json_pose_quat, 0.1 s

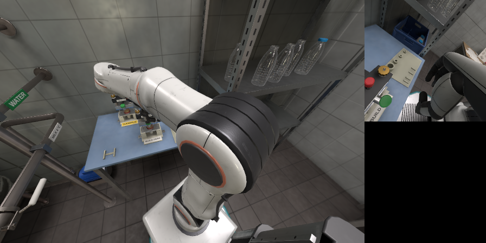R 418 -98 1025, 0 0 -100, -38 -92 0, 18, tips 24 38 154, 24 95 157, 9 61 105, -14 57 94, -31 55 85. Base. Camera 3 103 1461, 54 -46 -70, -65 -76 0
{"arm": {"position": [0.418, -0.098, 1.025], "rotation": [0.002, 0.981, -0.196, -0.002], "gripper": 0.018, "thumb": [0.024, 0.038, 0.154], "index": [0.024, 0.095, 0.157], "middle": [0.009, 0.061, 0.105], "ring": [-0.014, 0.057, 0.094], "little": [-0.031, 0.055, 0.085]}, "base": [0.000, 0.000, 0.000]}

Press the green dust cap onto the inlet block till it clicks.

{"done": true}
